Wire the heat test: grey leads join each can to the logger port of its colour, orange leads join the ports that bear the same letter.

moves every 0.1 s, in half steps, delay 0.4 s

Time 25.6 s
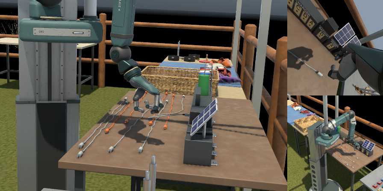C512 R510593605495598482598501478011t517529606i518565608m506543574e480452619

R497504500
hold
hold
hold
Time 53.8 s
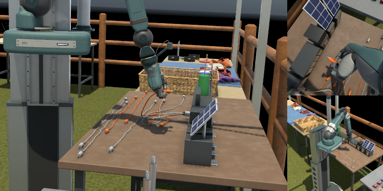C512 R528581648545569556491567426000t519536606i519556607m507545563e470445640

R513602504500502500500
R519614504
R531604499501502499500
R541584494
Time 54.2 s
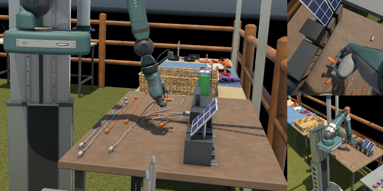C512 R529592649545569557490567426000t519536606i519556607m507545563e475452641

R537548493500502500500
R528518493500502500500
R518504495
R510502495
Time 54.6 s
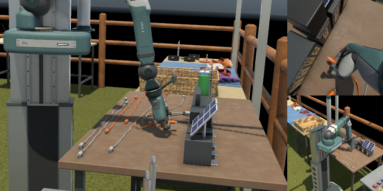C512 R535614649546569556490567427000t519536606i519556607m507545563e485473642

R506500497
hold
hold
hold
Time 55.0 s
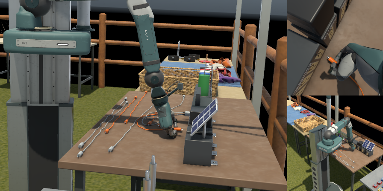C512 R540619648546569556489567427000t519536606i519556607m507545563e487481641

hold
hold
hold
hold
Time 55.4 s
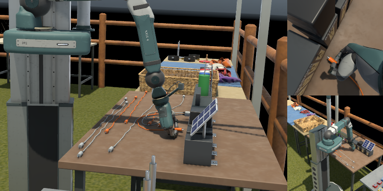C512 R541619648547569556489567427000t519536606i519556607m507545563e487482641

Rt502521487i505480485
hold
hold
hold
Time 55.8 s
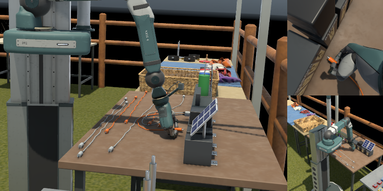C512 R541619648547569556489567427000t519536606i519556607m507545563e487482641

hold
hold
hold
R501496499499494504500
R506494497496486510500
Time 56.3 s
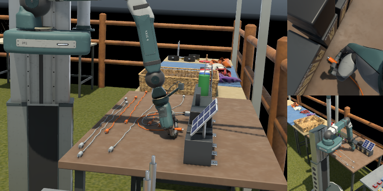C512 R541619648547569556489567427000t519536606i519556607m507545563e487482641

R508492494495484512500
R508494494495484512500
R507494496496482513500
R507494496496484513500
R507496496499490507500
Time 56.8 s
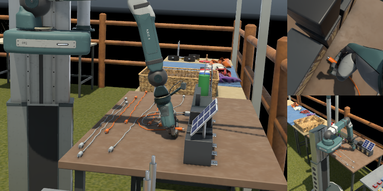C512 R541618648540572557491565425000t519536606i519556607m507545563e487481641

R507500498499496501500
R508500500
R508500500
R510500498
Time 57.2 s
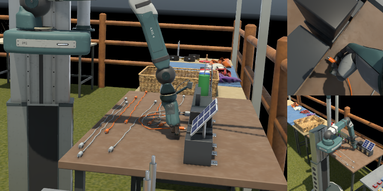C512 R542617647526576559494562422000t519536606i519556607m507545563e487481639

R510498498
R507498498
hold
hold
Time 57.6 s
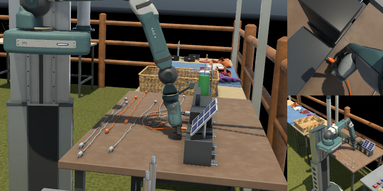C512 R544618647526577559495562422000t519536606i519556607m507545563e487482639

hold
R510498501
R514498499
R517496499
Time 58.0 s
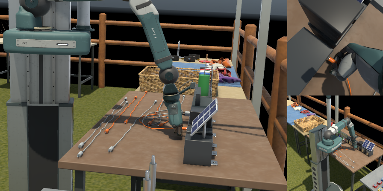C512 R545617646526577559495562422000t518536606i519556607m507545563e487482639

R518496501
R523496502
R526494502
R524494501t504521486
hold
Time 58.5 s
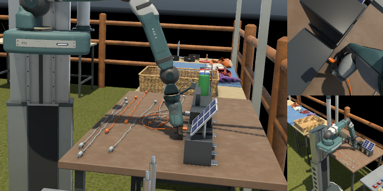C512 R545618646525577559494562422000t518536605i519556607m507545563e487483639

hold
R507496501500500500500t503516491i504484490
R500498500500502500500t501506497i501494497
R497498500t500499500i500501500
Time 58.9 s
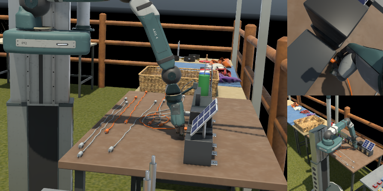C512 R547617646525577559494562422000t517536605i519557607m507545563e487484639

R497496497t500497501i500502500
R490486490499496499500t500495501i500504499
R481472482498492496500t499493500i499507499m500499505
R477466481493474490500t500496500i499506500m500499506
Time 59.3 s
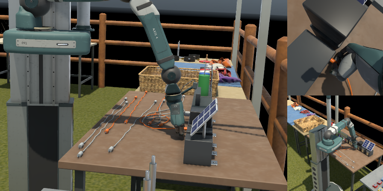C512 R547617646526577559493562422000t518536606i518557608m507545563e487483639

R475468482488456486500i499503501m500500506
R477472487485448484500m500500506
R479474494484448482500m500499505
R480476498481448482500
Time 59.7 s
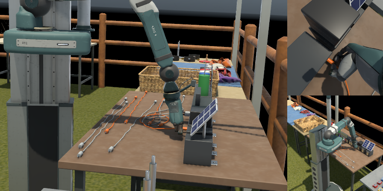C512 R545614644526577559496562421009t517530606i518562607m507545564e486479638

R479480502480448484500
R479482508478448485500
R481482512478450485500
R481486518477450484500
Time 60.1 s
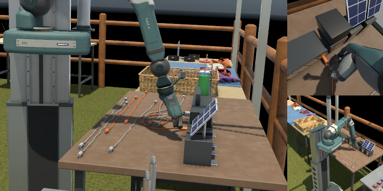C512 R539608641514580558532552421011t517528606i517566608m507544572e484471635

R481488520475450485500
R482490525475450485500
R484494529475450485500
R483496533474452484500
